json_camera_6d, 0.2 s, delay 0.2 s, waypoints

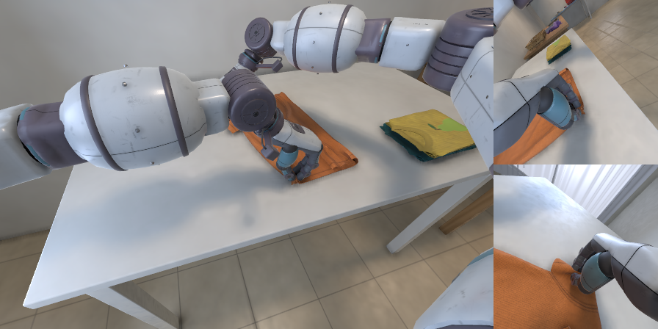R -56 -152 709, -1 70 71, -93 25 -26, 2, tips 22 51 149, 30 72 152, 6 75 152. L 120 25 538, 2 69 73, -93 27 -23, 2, tips 23 -51 149, 29 -71 152, 6 -74 152. Base. Head -30 46. Camera 1221, 0 -70 -72
{"right": {"position": [-0.056, -0.152, 0.709], "rotation": [0.359, 0.668, -0.652, -0.933, 0.251, -0.257], "gripper": 0.002, "thumb": [0.022, 0.051, 0.149], "index": [0.030, 0.072, 0.152], "middle": [0.006, 0.075, 0.152]}, "left": {"position": [0.120, 0.025, 0.538], "rotation": [0.357, 0.672, -0.649, -0.934, 0.275, -0.229], "gripper": 0.002, "thumb": [0.023, -0.051, 0.149], "index": [0.029, -0.071, 0.152], "middle": [0.006, -0.074, 0.152]}, "base": [0.000, 0.000, 0.000], "head": [-0.526, 0.801]}

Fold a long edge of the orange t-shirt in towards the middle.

{"right": {"position": [-0.053, -0.150, 0.714], "rotation": [0.359, 0.665, -0.655, -0.933, 0.245, -0.263], "gripper": 0.000, "thumb": [0.022, 0.051, 0.150], "index": [0.030, 0.069, 0.151], "middle": [0.006, 0.073, 0.153]}, "left": {"position": [0.122, 0.027, 0.541], "rotation": [0.357, 0.671, -0.650, -0.934, 0.272, -0.232], "gripper": 0.005, "thumb": [0.022, -0.048, 0.151], "index": [0.029, -0.071, 0.153], "middle": [0.006, -0.074, 0.153]}, "base": [0.000, 0.000, 0.000], "head": [-0.526, 0.801]}
